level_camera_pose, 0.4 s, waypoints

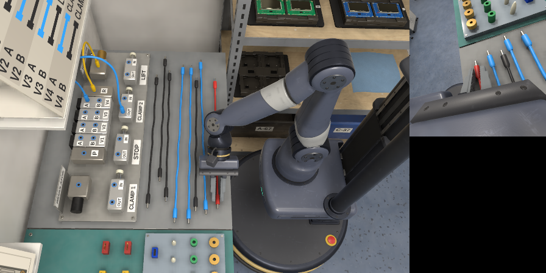R 80 1057 377, 1 68 -73, -100 1 0, 14. Base. Camera 1073, 3 88 48, 100 -4 0
R520764344501568427400501500014 B500500500

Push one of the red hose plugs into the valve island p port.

R520764344501568427400501500000
